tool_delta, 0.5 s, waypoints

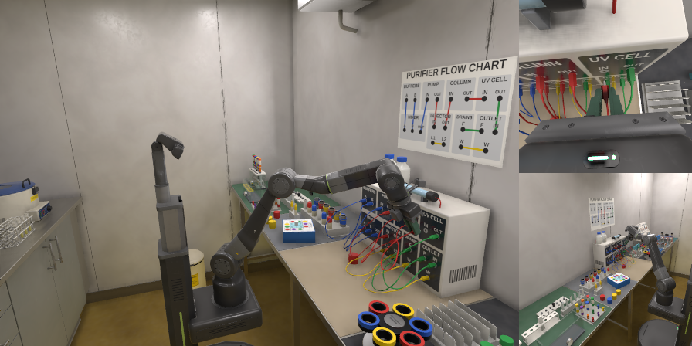R 514 457 980, 48 87 13, 26 0 -97, 13. Base. Camera 683, -1 23 97, 100 4 0

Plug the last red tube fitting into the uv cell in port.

R519501513500500501487 B500500500
